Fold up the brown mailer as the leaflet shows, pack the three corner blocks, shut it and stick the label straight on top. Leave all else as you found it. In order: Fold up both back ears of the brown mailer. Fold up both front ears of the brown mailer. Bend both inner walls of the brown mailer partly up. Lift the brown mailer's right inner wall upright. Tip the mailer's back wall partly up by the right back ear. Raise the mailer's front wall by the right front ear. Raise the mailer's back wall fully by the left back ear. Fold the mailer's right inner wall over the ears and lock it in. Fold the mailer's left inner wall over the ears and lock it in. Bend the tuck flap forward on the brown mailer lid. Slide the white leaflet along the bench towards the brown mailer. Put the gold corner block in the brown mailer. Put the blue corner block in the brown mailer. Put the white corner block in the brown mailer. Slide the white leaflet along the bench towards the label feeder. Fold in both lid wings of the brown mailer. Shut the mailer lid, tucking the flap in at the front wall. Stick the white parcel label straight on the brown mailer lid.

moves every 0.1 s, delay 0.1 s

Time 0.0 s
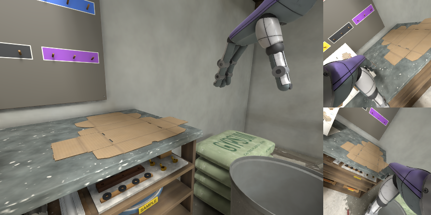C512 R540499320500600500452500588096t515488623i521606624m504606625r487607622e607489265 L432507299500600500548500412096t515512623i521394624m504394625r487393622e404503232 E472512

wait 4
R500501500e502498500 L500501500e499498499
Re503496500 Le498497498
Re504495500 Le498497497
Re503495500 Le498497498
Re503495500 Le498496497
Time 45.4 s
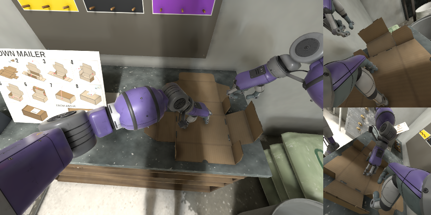C554 R574604341515599507402514515014t517527606i517567608m506544574r490540566e611563266 L537635330500600500404500471083t515501625i521402627m504403625r488401622e449576290 E498554

R499541523497496500500t500503499i500497499m500500499r500500499
R497540514498495499500t501500500i500501500m500500501r500500501
R498523507
Rt500499501m500500501
hold
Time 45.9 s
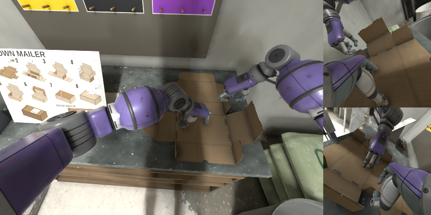C554 R574620349514599504401514508011t518528606i518566607m506543574r490540566e600569277 L537635330500600500404500471083t515501625i521402627m504403625r488401622e449576290 E498554

hold
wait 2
R501501501
hold
hold
R500501501
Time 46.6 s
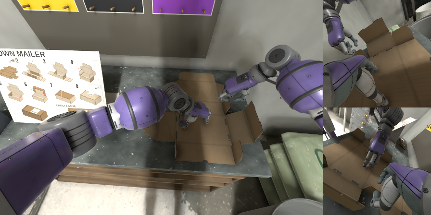C554 R574620349515599504401514509012t517528607i518566607m506543574r490540566e600568277 L537635331500600500404500471083t515501625i521402627m504403625r488401622e449576290 E498554

hold
Rt500501499i500499500
R500507501t500503499i500498500r500500499
R501514501t500501500i500499501r500500499
R501518500500499501500t500501500i500499500r500500499
R500518500t501504498i501496498m500500498r500500499
R500513500t500499500i500499500m500501500r500500501
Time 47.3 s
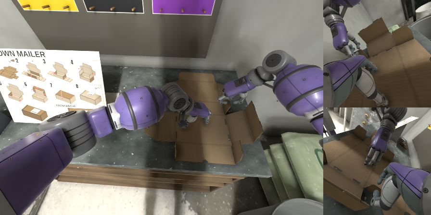C554 R574625349514599504401514508009t517530606i518565608m506543574r490540565e599570277 L537635331500600500404500471083t515501625i521402627m504403625r488401622e449576290 E498554

Rt500502499i500497499m500500499r500501500
Rt500499501i500501501m500500501r500500501
Rt500500501i500499501
Ri500499500
Rt500504499i500495498m500500499r500500499
Rt500501500i500499500m500500501r500500501
Rt500504499i500497499m500500499r500500499
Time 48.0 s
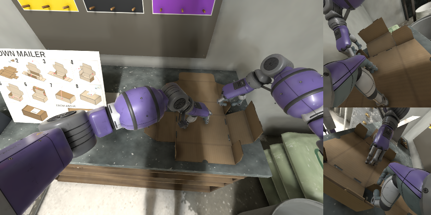C554 R574627349514599505401513508006t518531606i518562607m506543574r490540566e598571277 L537635331500600500404500471083t515501625i521402627m504403625r488401622e449576290 E498554

Rt500502501i500499501m500500501r500500501
Rt500503499i501496499m500500499r500500499
Rt500499501i500500501m500500501r500500501
R500501501t500501499i500498499r500500499
Rt501505497i501494497m500500498r500500498
Rt500502500i500498500m500501500r500500501
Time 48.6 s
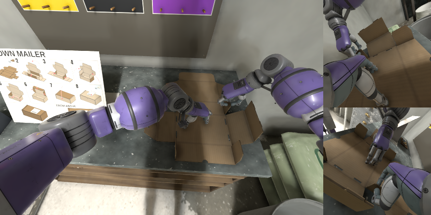C554 R574627349514599505401513508001t518535606i518558607m506543574r490540566e598571277 L537635331500600500404500471083t515501625i521402627m504403625r488401622e449576290 E498554

Rt500503499i500497499r500500501
Rt500507497i501494497m500500498r500500498
Rt502514493i503488493m500500497
Rt502514492i503487492
R500502497506500499500t502514492i503486492m500500497r500500497
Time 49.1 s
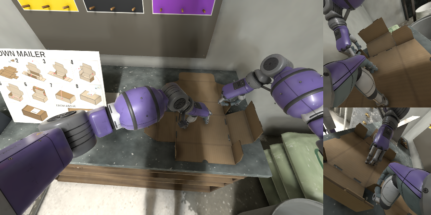C554 R574627349514599505401513508000t518540605i519555606m506544571r490540563e598571277 L537635331500600500404500471083t515501625i521402627m504403625r488401622e449576290 E498554

R500504492514499498500m500500497
R501505488518499498500m500500497r500500497
R501506485519498498500m500500497r500501497
R500508482518498497500m500500497
R499510478518498497500m500500497r500501497
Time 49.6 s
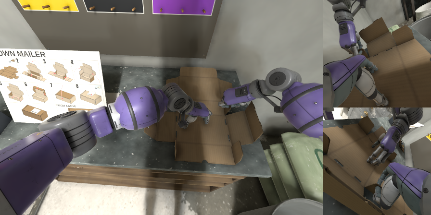C554 R574626347516593532401513510000t517540604i519555606m507544566r490541559e606573264 L537635331500600500404501471083t515501625i521402627m505403625r488401622e450576290 E498554

R498512475518499497500
R498514474518499498500m500501498r500501498
R497518475517500498500
R497522477515501497500
R497524482513502497500
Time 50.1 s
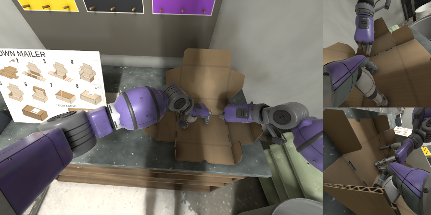C554 R572629337519578560402513513000t517540605i519555606m507545563r490542556e614572243 L537635331500600500404501472083t515501625i521402627m505403625r488401622e450576290 E498554

R497525485511503498500
R500515495502502499500
R503500507492500501500
R505490514488498502500
R505489514489498502500t504514492i502490494r500500501
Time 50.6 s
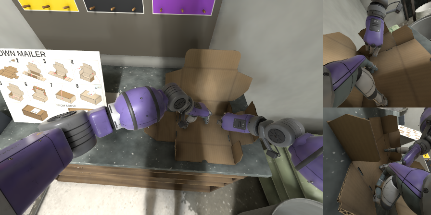C554 R571632333522572566402514517000t515538606i519553606m507545563r490543555e614574235 L537635331500600500404500471083t514501625i521402627m504403625r488401622e450576291 E498554

R504492510492499501500t501506497i501496498r500501499
R503495507495499501500t500499500i500500501
R502497505497499501500t500498500i500501500r500500499
R501498503498500500500t500499500i499500500
R501498501498500500500i500501500
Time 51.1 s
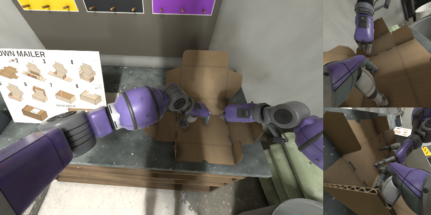C554 R573628337518580557402514512000t515536606i520554606m507545563r490543555e615570243 L537635330500600500404500471083t515501625i521402627m505403625r488401622e449576290 E498554

R500497500498500500500t500499500
R500496488496501500500t501493500i499509501m500498503r500498504
R499495471494502501500t501499500i499504501m500498507r500499506
R498493458493503501500t501495500i498508501m500498507r500499507
R498492454493504501500t501498501i499503501m500500506r500499506
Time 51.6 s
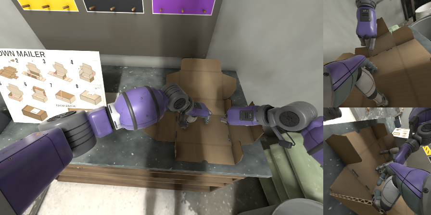C554 R572626329519584551402514513003t516533606i518559607m507543568r490541559e618566241 L537635330500600500404500471083t515501625i521402627m505403625r488401622e449576290 E498554

R498492452492505502500t501494501i499507501m500502504r500499505
R499492452491505502500t501496500m500501504r500499504e519445491
R498495467e513455501
R498498486e505478504
R499501498
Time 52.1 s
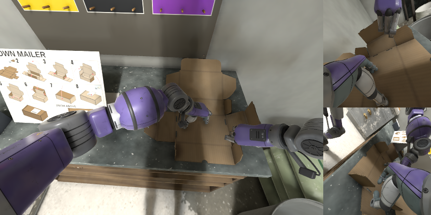C554 R571622307520589540403514518012t517528606i517567608m507543574r490540566e627544234 L537635331500600500404501471083t515501625i521402627m505403625r488401622e449576290 E498554

R501501501499500500500
hold
hold
R499505493t500501500i500498499
R499509486t500502500i501497499
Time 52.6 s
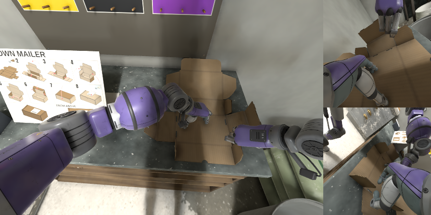C554 R571622307520590540403514518013t518528606i517567608m507543574r490540566e627543234 L537635330500600500404501471083t515501625i521402627m505403625r488401622e449576290 E498554

R498511482
R498510483t500503499i500497499m500500499
R499507489t501507497i501493497m500500497r500500497
Rt500499500i500499500m499500500r499500500
Rt500502499i500497499m500500499r500500499
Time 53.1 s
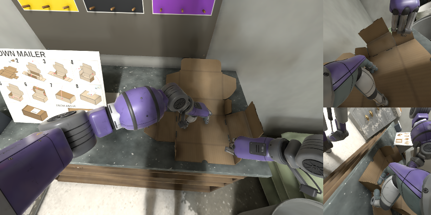C554 R571627299520590540403514518004t518533604i518561606m507543572r490540565e627544230 L537635331500600500404501471083t515501625i521402627m505403625r488401622e449576290 E498554

Rt499499502i499501502m500500502r500500502
Rt500499501i500500501
Rt500503499i500496499m500500499r500500499
Rt500502500i500500501m500500501r500500501
Rt501505498i501496498m500500499r500500499
Rt500500501i500500501m500500501r500500501
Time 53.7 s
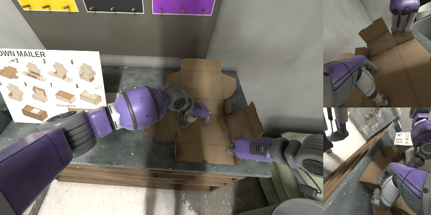C554 R571627299520590539403514518002t518534605i518559607m507543573r490540566e627544230 L537635330500600500404501471083t515501625i521402627m505403625r488401622e449576290 E498554

Rt500501500i500498499
Rt500505498i501495498m500500498r500501498
Rt500502501i500499501m500500501r500500501
Rt500503499i500497499m500501500r500500499
Rt501506497i501494497m500500498r500500497
Rt500507496i501493496r500500497
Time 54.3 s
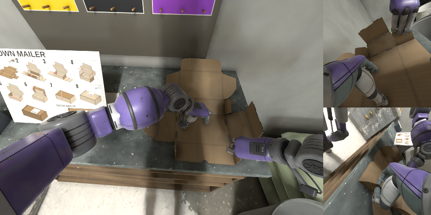C554 R571627299520590539403514518000t518538605i519556607m507543573r490540566e627544230 L537635330500600500404501471083t515501625i521402627m505403625r488401622e449576290 E498554

Rt501508496i502492496m500500497r500500497
Rt501511494i502489494m500500497r500500497
R500501501498500500500t501512494m500500497
R500500505492501501500t501513493i501488493m500500497r500500497e501498514
R502498510485502502500i501487493m500500497r500501497e499506518
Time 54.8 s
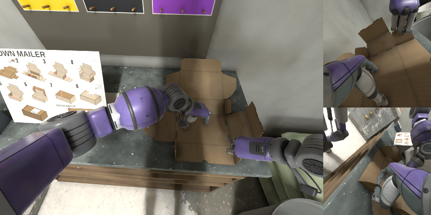C554 R570626300520590539403514518000t518540605i521555606m507543569r490541560e627543230 L537635330500600500404501471083t515501625i521402627m505403625r488401622e449576290 E498554

R504499514482503503500m500500497e494523514
R504502516481504504500m500500497r500501498
R503503518481504504500
R503504522481503504500t502513493i502488494m500501498r500501499
R502506525487500502500 Lt501494500i500501500
